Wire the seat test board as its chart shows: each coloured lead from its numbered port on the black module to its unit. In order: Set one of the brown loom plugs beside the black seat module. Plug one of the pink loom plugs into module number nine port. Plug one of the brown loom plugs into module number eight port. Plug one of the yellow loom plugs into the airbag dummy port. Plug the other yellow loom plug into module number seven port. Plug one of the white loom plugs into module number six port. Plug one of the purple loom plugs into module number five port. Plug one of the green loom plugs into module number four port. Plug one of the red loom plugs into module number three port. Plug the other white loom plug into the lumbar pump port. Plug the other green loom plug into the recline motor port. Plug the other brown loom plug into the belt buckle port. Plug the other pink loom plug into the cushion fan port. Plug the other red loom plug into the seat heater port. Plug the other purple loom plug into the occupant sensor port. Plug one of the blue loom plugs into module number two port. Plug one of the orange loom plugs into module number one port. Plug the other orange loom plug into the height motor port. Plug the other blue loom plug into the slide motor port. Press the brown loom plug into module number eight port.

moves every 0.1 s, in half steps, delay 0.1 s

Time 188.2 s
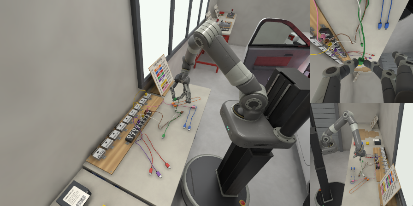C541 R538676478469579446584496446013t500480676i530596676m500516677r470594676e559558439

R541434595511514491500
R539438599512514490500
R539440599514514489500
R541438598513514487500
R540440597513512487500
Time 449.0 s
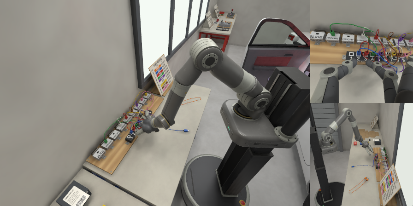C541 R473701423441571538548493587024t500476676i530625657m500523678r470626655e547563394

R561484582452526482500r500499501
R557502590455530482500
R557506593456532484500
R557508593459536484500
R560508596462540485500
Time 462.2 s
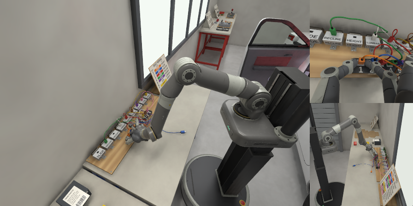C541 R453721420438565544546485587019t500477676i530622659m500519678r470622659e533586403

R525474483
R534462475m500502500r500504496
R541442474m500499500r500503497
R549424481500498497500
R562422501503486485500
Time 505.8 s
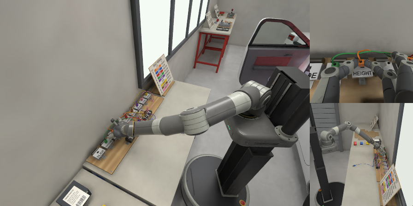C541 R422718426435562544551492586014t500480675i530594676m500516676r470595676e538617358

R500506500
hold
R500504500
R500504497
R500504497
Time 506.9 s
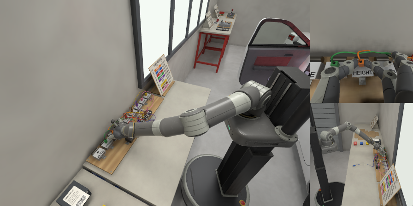C541 R422719426435562544550492586014t500480675i530594676m500516676r470595676e538619358

R502508506499502498500
R502508506
R505508509502500499500
R505510509
R503508507500502500500
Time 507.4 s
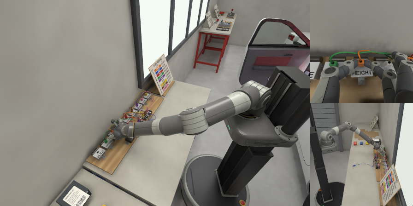C541 R422720427435562545550490586013t500480675i530594676m500516676r470595676e538619359

R503508507500502500500
R503508507
hold
hold
R503514507503502497500t500517493i500502499m500475488r500501500
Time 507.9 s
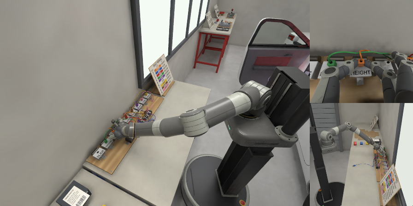C541 R423720427435561546550489586012t500480674i530594676m500516676r470595676e538620358

R503520507506502495500t500520491m500470485
R503522507506502495500i500501500
R503526507506502495500t500520492m500470485r500499500
R503530507506502495500
R505534509505502496500
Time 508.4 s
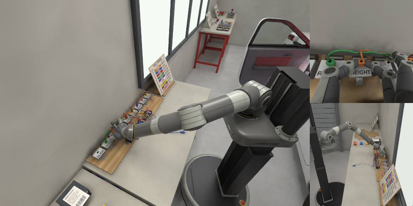C541 R423721427437560549550484585011t500481674i530595676m500516676r470596676e535616364

hold
R505528509500500497500
hold
hold
R501512504
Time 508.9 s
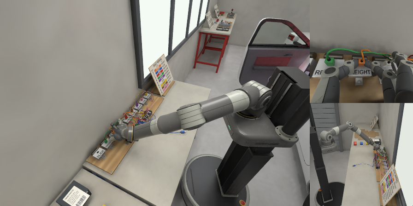C541 R423723427437559550549480585011t500481674i530595676m500516676r470595676e535617364

R500500500
R500500500t500513495i500508496m500477490r500508496
R500500500t500502499i500518490m500493497r500517491
Rt500495502i500523486m500505501r500525485
Rt500494502i500520486m500506501r500518488
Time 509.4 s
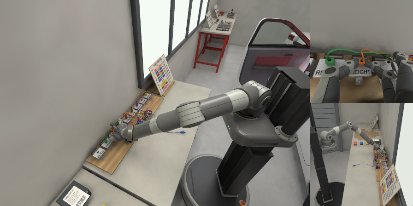C541 R423722427438560551550480584012t500481674i530598675m500516677r470598674e534615366

Rt500494502i500515488m500506501r500519485
R500498500i500509493m500504501r500514487
R508492494t500496501m500501501r500512489
R514480489
R519460485t500499500m500499500
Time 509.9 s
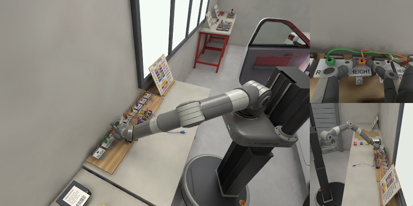C541 R423722427438560551550480584025t500475676i530625657m500523678r470630652e535614365

R522442482t500501500r500499501
R520420486r500498502
R523406487r500497502e523406497
R548424479r500498501e540424467
R574454474499502496500r500499501e555454440
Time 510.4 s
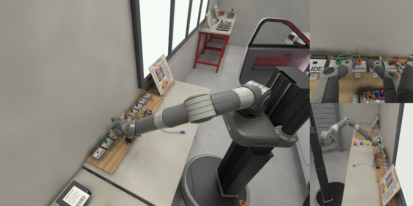C541 R429703422438560550550481585024t500475676i530625657m500522678r470627654e541598358

R577474481497500487500r500500499e539436481
R573486495494500479500r500501499e510394556
R568488507490500475500r500503498e496378603
R566486506489498473500r500505496e498384625
R572486500489496470500r500503497e502394640
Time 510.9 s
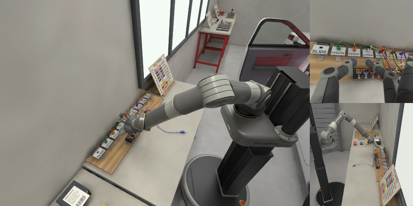C541 R448696419446570547547479586024t500475676i530625657m500522678r470622659e550576360

R575486504486494467500e509410645
R574488509484494467500
R577494512485494466500
R578498514485492466500
R581502517482490465500
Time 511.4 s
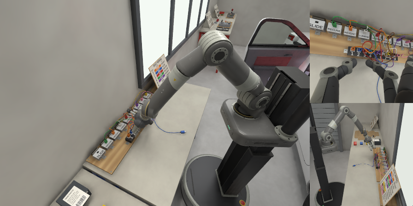C541 R467693420463585537537477590024t500475676i530625657m500522678r470625657e553554393

R587506522482486465500
R593512525483482463500
R598518529484476461500
R606524532486468460500
R615526533490466456500e511512586
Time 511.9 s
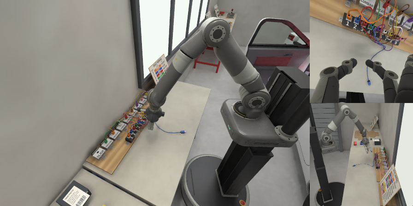C541 R495696425492598520514481597024t500475676i530625657m500522678r470625657e559549421

R616526532495468455500e502522576
R613526532498474453500e491530559
R613528532500480449500e479538540
R612534533497484446500
R608542531496488444500e460572553
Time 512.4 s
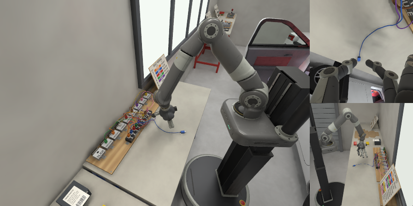C541 R528703434528594518480487597024t500475676i530625657m500522678r470625657e559554437

R581556524497492451500e449590549
R545570515497494461500e437602528
R519564505500496474500e448584509
R507546502
R503524500
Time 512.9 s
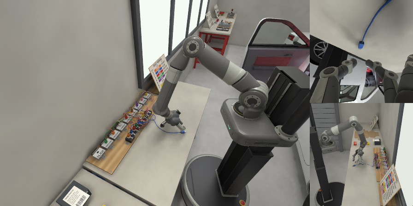C541 R547718440561577519470500595024t500475676i530625657m500522678r470625657e546577447

hold
hold
hold
hold
R500512500
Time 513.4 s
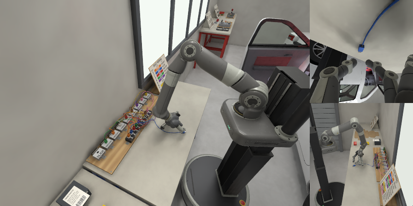C541 R547721440561577520470500595024t500475676i530625657m500522678r470625657e544580446

R497526500
R497534500500498500500
R497538500
R499536498
R500530500
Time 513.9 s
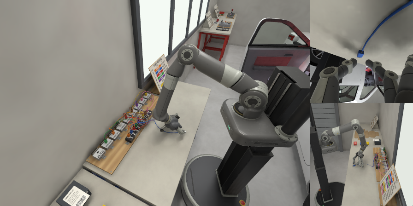C541 R547728440561576520469500595024t500475676i530625657m500522678r470625657e541586447

R500522500
R500514500
hold
hold
Rt500505500m500495500
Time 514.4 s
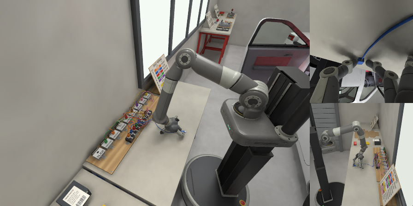C541 R546733440561577520469500595024t500475676i530625657m500522678r470625657e539590447

hold
Rt500506500m500495500
Rt500506500m500494500
Rt500503499m500496499
Rt500507497i500497502m500489495r500495504
Rt500512495i500493506m500482492r500493506
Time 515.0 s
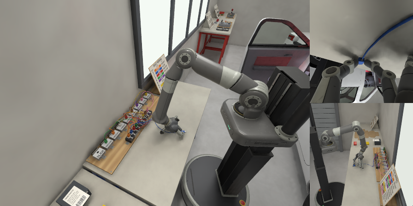C541 R546733439561577520469500595015t500479677i530625657m500518679r470625657e540590447

Rt500514494i500492506m500480491r500493506
Rt500514494i500492506r500492506
Ri500492506r500492506
Ri500492506r500492506
R502502499r500492505
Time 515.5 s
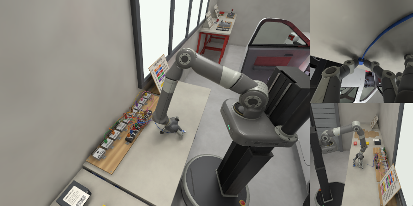C541 R546733440561577521469499595012t500480676i530619662m500516677r470615665e540590447

Ri500492506r500492505
R502488499r500492505
R502466499r500492505
R487442493501502504500i500492505r500492504
R458422477507504518500t500509497i500492505m500487495
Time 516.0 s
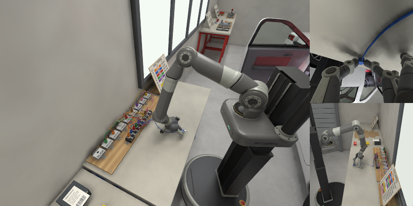C541 R546730440561577521469499595012t500480676i530612667m500516677r470603673e541587446

R432424460511506527500t500511496i500492505m500485494
R413442450513508528500t500512495i500492505m500483493r500496501
R401456444511508530500t500514495i500493504m500481492r500497501
R396462445511508532500
R399464445511508532500t500512496m500484494
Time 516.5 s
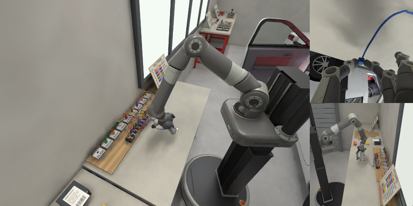C541 R526712429542587525477483596013t500480676i530601674m500516677r470595676e545569435

R401464444511510532500t500513495m500482493
R399464445509510534500i500499500m500481492
R399462445509508534500
R399462445509508534500i500498500
R398464444508508535500i500497501
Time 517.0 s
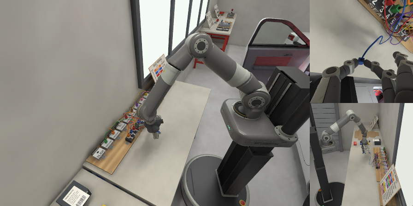C541 R500703415519593531491470595012t500480676i530597675m500516678r470594676e545564420

R398468447506508536500
R396470451506510536500
R392476456505510535500
R387484463505508535500
R384492468505508537500
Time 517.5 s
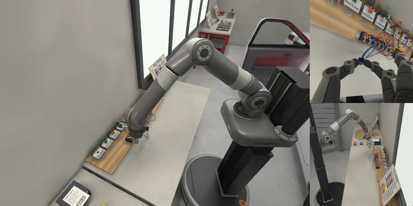C541 R467693399489592538513464592012t500480676i530595676m500516678r470594676e543566405

R383498474505508537500
R383500476503506536500e477550449
R381500478502506537500
R381502478500506538500
R381504478500506538500
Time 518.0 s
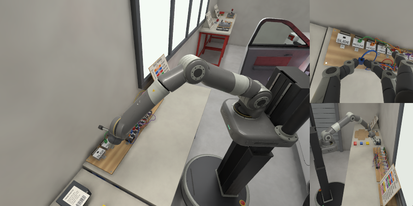C541 R437692392466584542531468590012t500480676i530595676m500516678r470594676e536580392

R390520481500506538500
R402548487500504538500
R425572494501502533500
R457584501500502523500
R482578507500500516500
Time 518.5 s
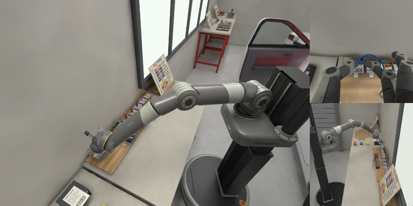C541 R406701387442568545546482587012t500480676i530595676m500516678r470594676e529608382

R492556506
R497530505
R499514506t500512495m500483493
Rt500508497i500499500m500489496r500499501
Rt500506498m500491497
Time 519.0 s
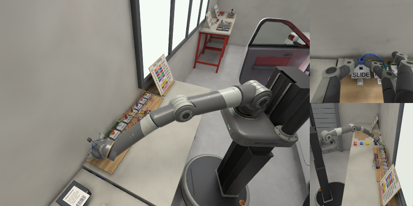C541 R403713387438564545547485587012t500480676i530595676m500516678r470594676e529621381

hold
R500500500i500501500
Rr500501500
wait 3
R507504502500494500500
R514508504500488500500
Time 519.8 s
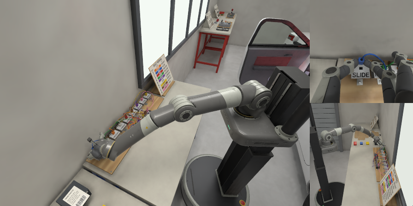C541 R403713388438564545547485587013t500480676i530595676m500517678r470595677e529621381

R518508506500488500500
R518508506502488499500e507466487
R513510503
R506512501
R500510500
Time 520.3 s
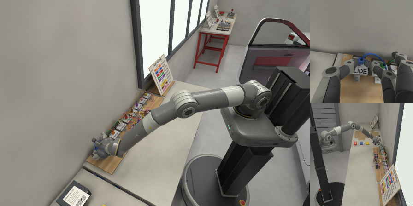C541 R407716389434564539538484591013t500480676i530595676m500517678r470595677e530612379

R498510501
R500508500
R500510500
R500510500
R501508502
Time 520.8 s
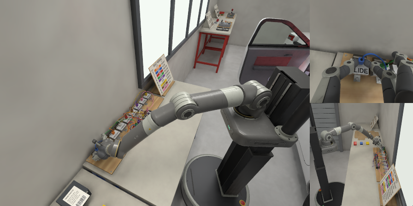C541 R406719389434564539539484591013t500480676i530595676m500517678r470595677e529615379

R500506500t500508497m500489496r500500499
R500506500t500509497m500486495
Rt500510496m500484494
Rt500512495m500483493
Rt500513495m500481492
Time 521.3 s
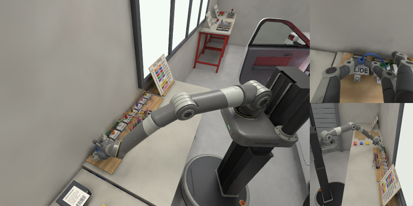C541 R407719389434564539539484591013t500480676i530595676m500516678r470595676e529616379

Rt500513495m500480492
Rt500516493i500501500m500476489
R500512503t500522490i500501499m500467483r500501500
R498518501t500523489m500466482
R498522501i500499500r500500501
R500526503
R500528503
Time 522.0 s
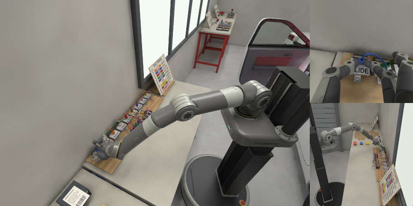C541 R406721389434564539539484591011t500481675i530596675m500516677r470596676e529618379

R498532504
hold
hold
hold
R500512503
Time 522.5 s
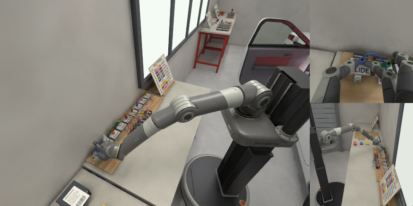C541 R406722389433563540538484591011t500482675i530596675m500516677r470595677e529620379

R500502500t500521491m500466483r500501499
R500500500t500516494i500506497m500474489r500508495
R500498500t500505498i500519489m500491496r500516491
R505494496t500497501i500521487m500503501r500521487
R515486490t500494501i500522485m500506501r500520487
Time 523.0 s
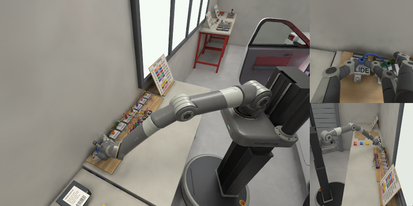C541 R406721389434564539538484591012t500481675i530602673m500516677r470602673e529618379

R530482483500508500500t500494501i500519485m500506501r500515488
R542480479500516500500t500495500i500509493m500505500
R550480475500524500500t500498500m500502500
R551470474500528500500
R548446479500518500500i500499501m500499500
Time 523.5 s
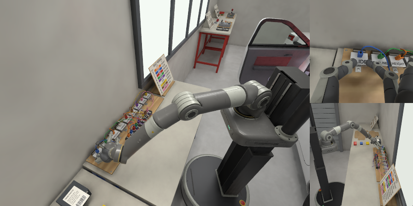C541 R414718385437564544545484588025t500475676i530626655m500523678r470623658e532610373

R542422492i500499501r500501500
R550414514500500500500
R562420532497498500500
R571442559496498501500e545394502
R577466579496498501500
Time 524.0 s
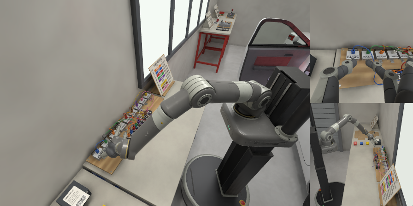C541 R429698385440564548553486584024t500475676i530625657m500522678r470625656e540585370

R577480589496498501500
R577482592496498501500
R576486590498498501500e527446524
R574488585498498501500e516448551
R572490589496498501500e511450571
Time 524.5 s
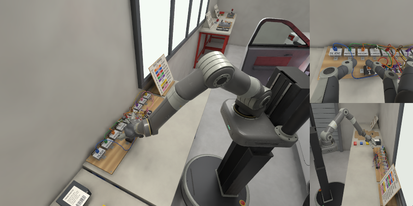C541 R450691408437564544550491586024t500475676i530625657m500522678r470625657e550565372

R571490594496498501500e510454582
R568496597496496501500
R563500601497496503500
R559506604497496503500
R553510604494496502500
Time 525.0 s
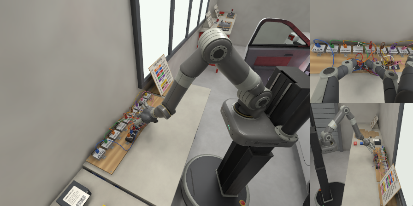C541 R470689434435564540548495588024t500475676i530625657m500522678r470625657e553554396

R553510607494496502500
R552510609494496502500
R547518609495494504500
R540530607497494503500
R518546583496496501500
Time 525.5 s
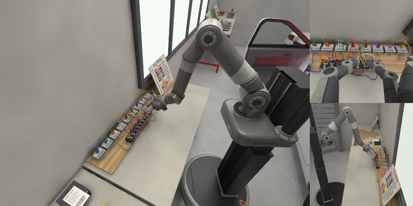C541 R484692463431564534544500590024t500475676i530625657m500522678r470625657e555553425

R492558553
R479552528498498501500
R482536512
R492518506
hold
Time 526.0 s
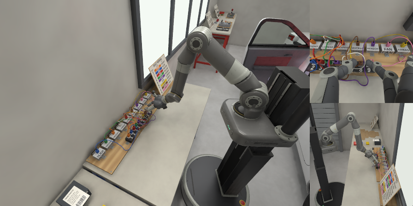C541 R483705477430564531542503591024t500475676i530625657m500522678r470625657e551565440

R500502500
hold
R500500500
hold
hold
R496510501t500502500m500498500
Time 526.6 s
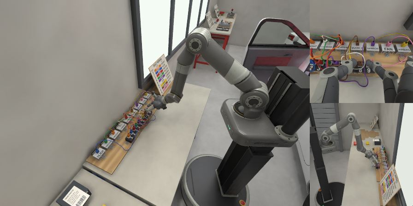C541 R483706477430564531542503591024t500475676i530625657m500522678r470625657e550566440

R490520503t500503499m500496499
R485528504t500510497i500497502m500485495r500497503
R484530505t500503499i500499500m500496499r500499500
R487530503500502500500t500509497i500498502m500487495r500497502
R490524503t500500502i500503498m500503503r500502498
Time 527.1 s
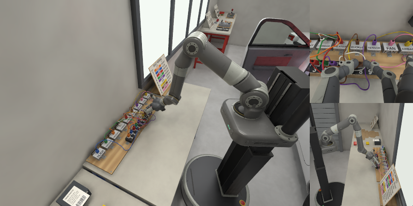C541 R480712478430564531542502591009t500481674i530622659m500513675r470623659e547571442

R494512502t500501502m500501503
R498506501t500500502
R498508501t500505498i500499501m500492497r500498502
R498512501t500502500i500501499m500500499r500500501
R500516503m500502500
